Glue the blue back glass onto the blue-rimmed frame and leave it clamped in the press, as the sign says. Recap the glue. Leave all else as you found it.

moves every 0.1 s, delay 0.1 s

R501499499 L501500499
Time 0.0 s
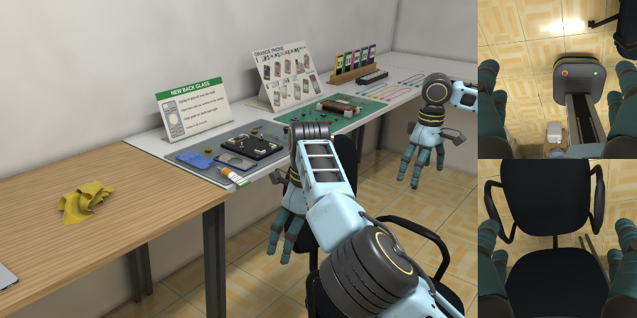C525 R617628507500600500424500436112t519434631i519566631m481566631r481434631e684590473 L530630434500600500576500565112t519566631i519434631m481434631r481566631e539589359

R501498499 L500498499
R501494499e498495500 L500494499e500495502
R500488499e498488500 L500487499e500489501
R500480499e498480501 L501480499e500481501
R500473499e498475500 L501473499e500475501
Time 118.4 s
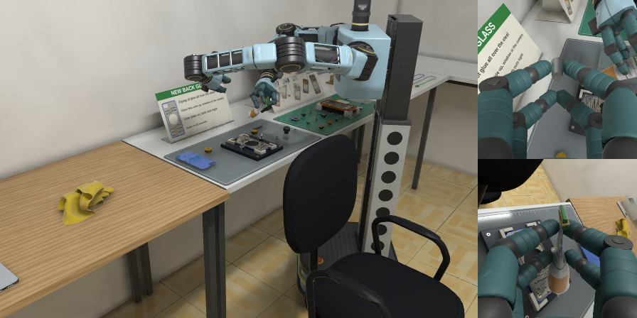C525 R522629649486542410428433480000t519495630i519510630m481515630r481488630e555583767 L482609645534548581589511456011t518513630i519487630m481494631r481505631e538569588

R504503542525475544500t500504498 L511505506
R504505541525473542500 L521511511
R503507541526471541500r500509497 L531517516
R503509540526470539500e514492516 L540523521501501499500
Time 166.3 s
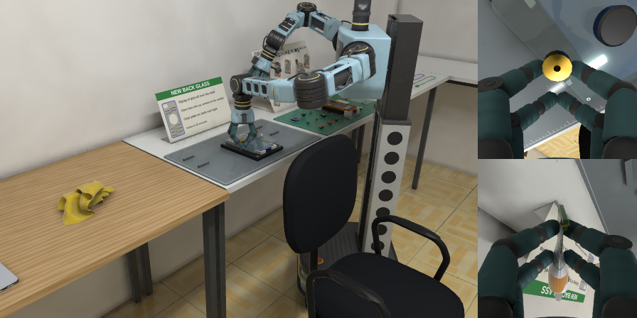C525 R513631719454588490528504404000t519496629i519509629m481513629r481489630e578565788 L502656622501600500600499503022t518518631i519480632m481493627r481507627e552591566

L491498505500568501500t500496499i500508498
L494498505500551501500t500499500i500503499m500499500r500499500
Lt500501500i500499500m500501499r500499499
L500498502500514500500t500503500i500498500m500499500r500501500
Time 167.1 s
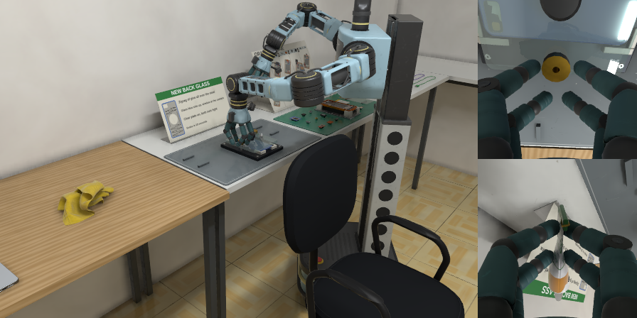C525 R513631719454588490528503404000t519496629i519509629m481513629r481489630e578565788 L499656624500600500577500436035t518525631i519474631m481483629r481517629e550590568

L501500500500497500500t500499500m500493502r500506502
L504500499500479500500i500501500r500504501
L507500497500458500500
L511499496500440500500
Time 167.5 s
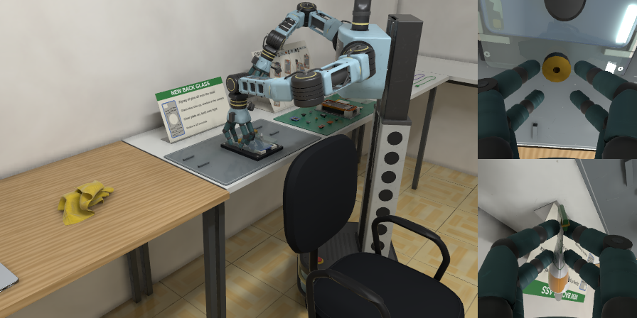C525 R513631719454588490528503404000t519496629i519509629m481513629r481489630e578565788 L499656624500600500583500444033t518524631i519475631m481477631r481523631e550590568

L512499497500431500500
L513499499500427500500
L513500502500426500500e504500496
L512499504500426500500e502499498
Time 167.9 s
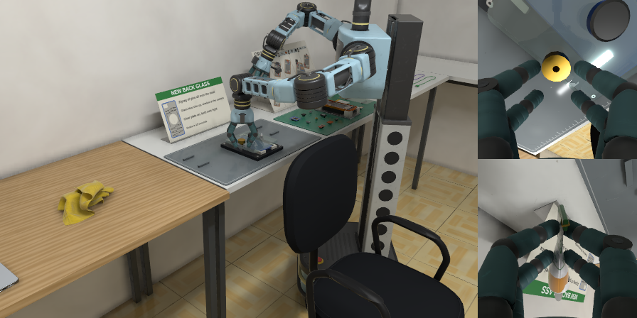C525 R513631719454588490528503404000t519496629i519509629m481513629r481489630e578565788 L502656623500600500599500511032t518524631i519476631m481477631r481524631e552591566

L511499506500426500500
L510499508500426500500
L509500509500429500500
L506499507500447500500
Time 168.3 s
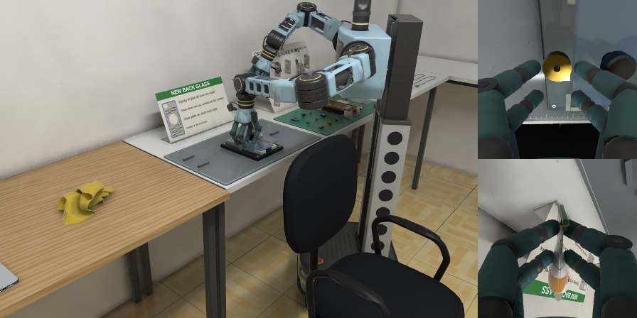C525 R513631719454588490528503404000t519496629i519509629m481513629r481489630e578565788 L506656625500600500556500583032t518524631i519476631m481477631r481524631e553591565

hold
hold
Ri501484492m501482491r501518491
L501500500
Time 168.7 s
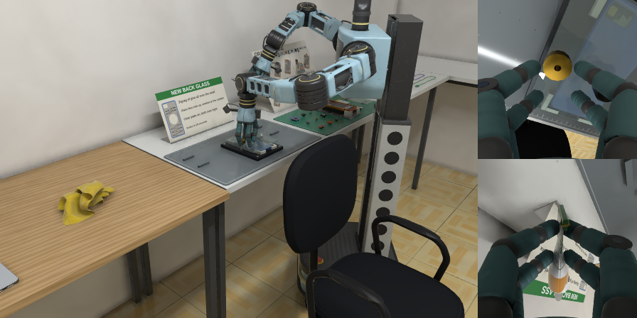C525 R513631719454588490528503404000t519496629i519509629m481513629r481489630e578565788 L506656626500600500532500595032t518524631i519476631m481477631r481524631e553592565

hold
Lt500495500i500505500m500505500r500496500
hold
Lt501495500i500505500m500505500
Lt501500500i500505500m500504500r500496501
